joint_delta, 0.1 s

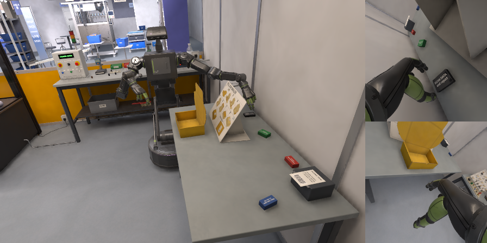R joints 43 26 -19 107 54 -99 -7, 499 -153 947, -1 0 -100, 70 71 -1, 96, tips 15 -12 123, 24 106 124, 6 106 126, -10 40 66, -21 39 60. L joints 56 47 -14 36 45 -55 -42, 594 648 863, 3 33 -94, -100 6 -1, 71, tips 15 -4 124, 23 -89 126, 6 -90 125, -10 -40 66, -22 -39 59. Torso joints 386. Base. Camera 1982 75 1530, -88 4 -47, 8 99 -8

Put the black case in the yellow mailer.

Rt500500500i500500500m499500500r500500501l500500500 L495492501483498519498499t500500500i500500500m500501500r500500499l500500500 B500500500
